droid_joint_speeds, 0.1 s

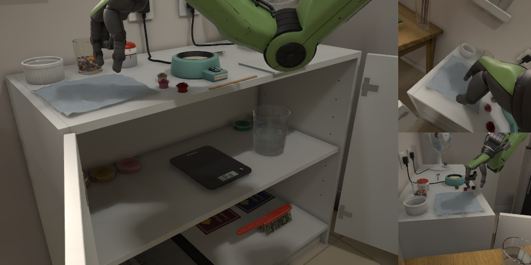R joints 27 27 103 -103 54, 563 -377 841, 12 7 -99, 53 -85 1, 28, tips 15 17 124, 15 76 126, 6 44 74, -10 40 66. Torso joints 584. Camera 515 289 993, -16 -89 -42, -98 19 -1

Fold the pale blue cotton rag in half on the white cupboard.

[-0.07, -0.06, -0.07, 0.14, 0.09, 0.70, 0.000, 0.000, 0.000, 0.000, 0.000, 0.000, 0.000, 0.000, 0.000, 0.000, 0.000, 0.000, 0.000]
